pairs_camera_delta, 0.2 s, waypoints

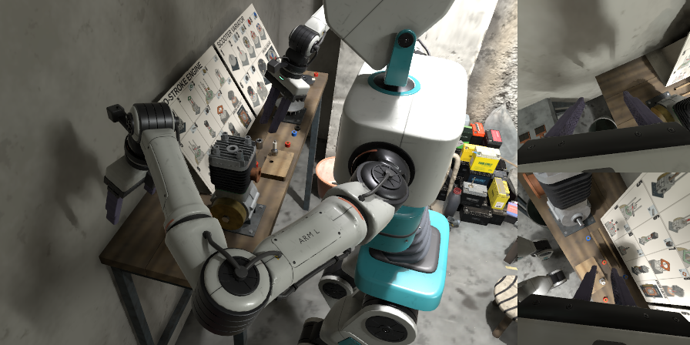R 29 -139 1180, -33 74 59, -56 -65 52, 34. L -262 61 845, -36 54 76, 54 -54 64, 93. Base. Camera 824, 0 -76 -65

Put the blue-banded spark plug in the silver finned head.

R: position x=+17 y=+10 z=+56 rotation rx=+7.4 ry=-14.6 rz=-29.2 | L: position x=+1 y=+0 z=+0 rotation rx=+0.3 ry=-0.7 rz=-0.1 | base forward=+0 left=+0 turn_left=-0.1
